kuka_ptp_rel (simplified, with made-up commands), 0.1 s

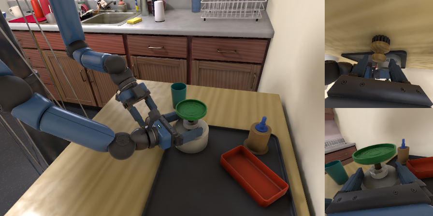R joints -15 24 46 104 -43 66, 647 91 91, 55 83 -10, 84 -55 0, 90. L joints -18 -11 110 0 -54 0, 505 77 72, 68 -22 -70, 31 95 0, 58. Torso joints 845. Base. Camera 820 -355 512, -41 69 -60, 88 47 -6

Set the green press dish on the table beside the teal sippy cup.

R: PTP_REL {A1 0.05, A2 0.20, A3 -0.41, A4 0.18, A5 -0.09, A6 -0.23}
L: PTP_REL {A1 0.35, A2 1.05, A3 2.44, A4 0.16, A5 -4.99, A6 -1.35}
L: GRIP(54.5)
